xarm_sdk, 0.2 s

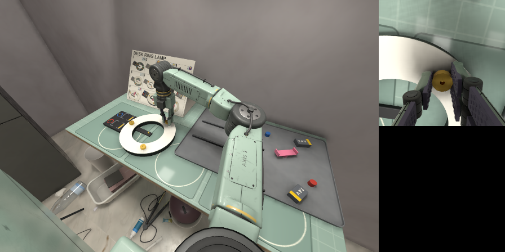R 662 399 49, -1 0 -100, 17 -99 0, 22. Base. Head 28 43. Camera 229 39 521, 64 35 -68, 47 -88 0
arm.set_servo_cartesian([661.6, 398.6, 48.9, -179.7, 0.4, 9.9])
arm.set_gripper_position(157)
base.move(0.0, 0.0, 0.0)
head.move(28.3, 43.0)

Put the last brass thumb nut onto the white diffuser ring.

arm.set_servo_cartesian([660.7, 398.2, 50.0, -180.0, 0.8, -19.6])
arm.set_gripper_position(88)
base.move(0.2, -0.1, 0.0)
